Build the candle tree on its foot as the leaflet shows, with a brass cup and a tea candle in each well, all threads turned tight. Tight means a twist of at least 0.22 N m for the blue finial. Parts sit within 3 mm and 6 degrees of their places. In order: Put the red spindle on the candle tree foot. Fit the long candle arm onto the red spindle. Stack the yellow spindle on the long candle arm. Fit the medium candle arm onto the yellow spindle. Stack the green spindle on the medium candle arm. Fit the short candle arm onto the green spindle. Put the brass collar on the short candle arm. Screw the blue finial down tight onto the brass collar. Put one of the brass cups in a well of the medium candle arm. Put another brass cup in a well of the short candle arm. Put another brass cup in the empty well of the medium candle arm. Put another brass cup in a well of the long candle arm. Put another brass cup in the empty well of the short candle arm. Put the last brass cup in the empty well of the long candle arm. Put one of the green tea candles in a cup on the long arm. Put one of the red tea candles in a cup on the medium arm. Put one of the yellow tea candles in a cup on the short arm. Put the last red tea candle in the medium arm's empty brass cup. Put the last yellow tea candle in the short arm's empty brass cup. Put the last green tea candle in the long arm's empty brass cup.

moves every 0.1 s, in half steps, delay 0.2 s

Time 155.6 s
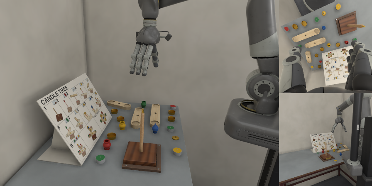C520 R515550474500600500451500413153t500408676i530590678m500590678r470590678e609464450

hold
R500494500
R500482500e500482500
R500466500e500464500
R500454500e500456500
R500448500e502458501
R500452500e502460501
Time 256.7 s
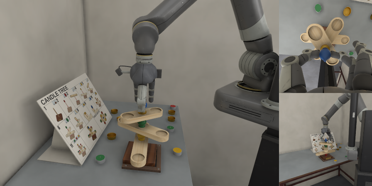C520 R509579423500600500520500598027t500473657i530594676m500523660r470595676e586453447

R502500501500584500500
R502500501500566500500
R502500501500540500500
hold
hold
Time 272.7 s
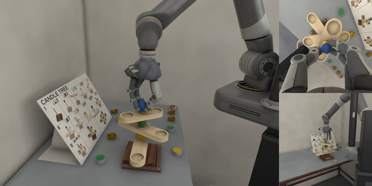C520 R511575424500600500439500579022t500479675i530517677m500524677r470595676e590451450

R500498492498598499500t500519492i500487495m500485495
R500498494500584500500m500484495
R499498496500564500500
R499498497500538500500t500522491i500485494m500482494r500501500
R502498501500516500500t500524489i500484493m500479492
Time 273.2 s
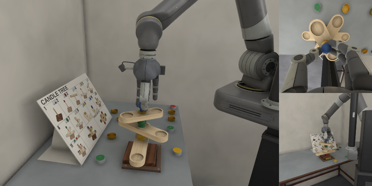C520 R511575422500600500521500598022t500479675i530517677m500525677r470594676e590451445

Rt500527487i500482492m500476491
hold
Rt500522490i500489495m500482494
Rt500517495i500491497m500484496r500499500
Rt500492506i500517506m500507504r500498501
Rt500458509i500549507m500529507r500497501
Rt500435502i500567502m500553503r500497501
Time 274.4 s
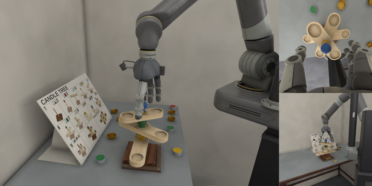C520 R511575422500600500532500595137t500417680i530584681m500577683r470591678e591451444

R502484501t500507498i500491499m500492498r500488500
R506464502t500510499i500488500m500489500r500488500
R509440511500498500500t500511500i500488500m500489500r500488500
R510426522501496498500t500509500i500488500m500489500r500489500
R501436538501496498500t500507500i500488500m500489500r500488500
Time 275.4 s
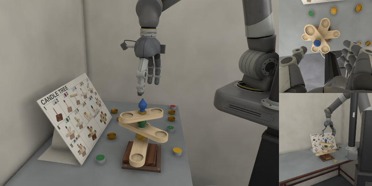C520 R511558435500600500529500596113t500427677i530563678m500564678r470563678e599447449

R465542586t500510500i500488500m500488500r500488500
R463544585502496501500t500511500i500488500m500488500r500488500
R462548582502496501500t500511500i500490500m500488500r500490500
R463550581502496501500t500511500i500495500m500495500r500495500
R464550581502494501500t500510500i500497500m500495500r500496500
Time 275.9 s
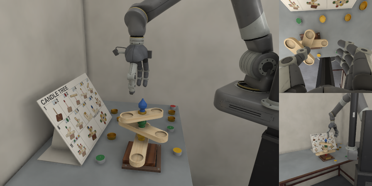C520 R501568459501600501525499597084t500440676i530545678m500547678r470545678e587452454

R465552579501494503500t500512500i500498500r500498500
R465552579501494503500t500507500i500499500m500499500r500499500
R463548581502494501500t500505499i500496499m500495499r500496499
R462548582502494501500t500502500i500499500m500499500r500499500
R463550581501494503500t500505500i500498500m500498500r500498500
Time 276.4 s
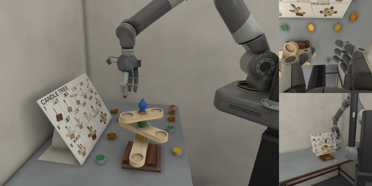C520 R491582481501600502520498598062t500454676i530539678m500539678r470539678e572462463

R463550581501496503500t500515498i500494499m500493499r500494499
R463552579501496503500t500501500i500501500m500501500r500501500
R464558577t500499500
R465560573501498503500t500496501
R468564570
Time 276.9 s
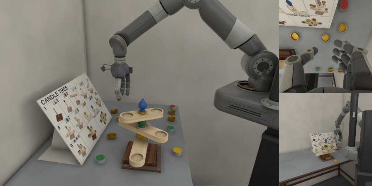C520 R480596504501600502515498599047t500464675i530534677m500534678r470534677e559476475

R469568566501498503500
R472570558
R474568551502498501500
R483554535
R490540518
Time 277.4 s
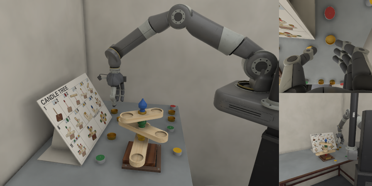C520 R471615523501600502513497599055t500460676i530538678m500538678r470538678e549497486

R496520505
R498506499501500503500
hold
hold
hold
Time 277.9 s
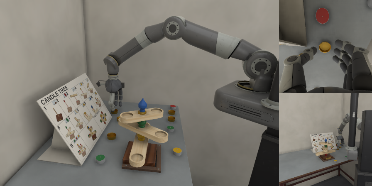C520 R469624528501600503512497599055t500460676i530538678m500538678r470538678e546507489

hold
R500514500
R502528501t500504500i500496500m500496500r500496500
R502532501t500505500i500495500m500495500r500495500
R500524500t500505500m500495500e500514508
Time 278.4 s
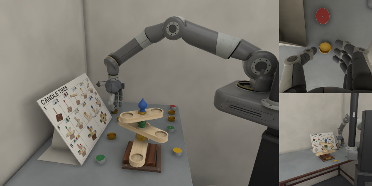C520 R469626528501600503512497599055t500460676i530538678m500538678r470538678e546507489

R501512498t500505500i500495500m500495500r500495500
Rt500504499i500498500m500498500r500498500
Rt500514497i500493499m500493499r500493499
Rt500523492i500488497m500488497r500488497
R499500502t500518495i500491498m500490498r500491498
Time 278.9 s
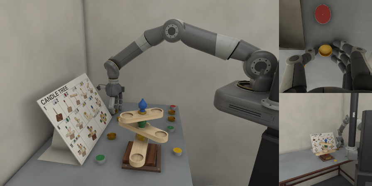C520 R469630528501600503512497599042t500466676i530531678m500532678r470531678e545510490

Rt500511497
Rt500503500i500501501m500489498r500501501
Rt500500501i500503501m500489498r500503501
R500498500t500498501i500504502m500491499r500504502
R501480498i500504501m500493498r500504501
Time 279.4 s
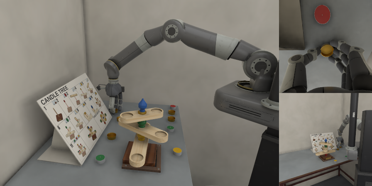C520 R469630528501600503512497599038t500474674i530523676m500535679r470522676e545510490

R502460494t500499500i500503501m500494499r500503501
R505444476500502500500m500495499
R512438454500504500500i500502500m500496499r500502500
R517440432500506500500t500501500
R521446419500506500500t500501500
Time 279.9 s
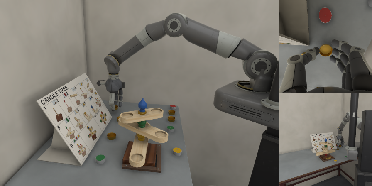C520 R470621524500600503513497599039t500469676i530527678m500531678r470527678e547504488

R523452411501506498500
R524454409501508498500t500501500m500497500
R525456407499508497500
R524456409499508497500
R522458408499510497500
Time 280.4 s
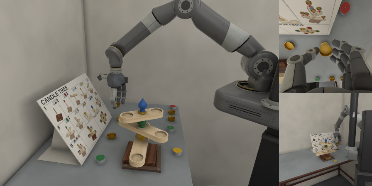C520 R476607501500600504520496598040t500468676i530528678m500531678r470528678e553484475

R523462407501512498500
R523464405501514498500
R523464405498516499500m500498499
R523466405498516499500
R523468405501518498500
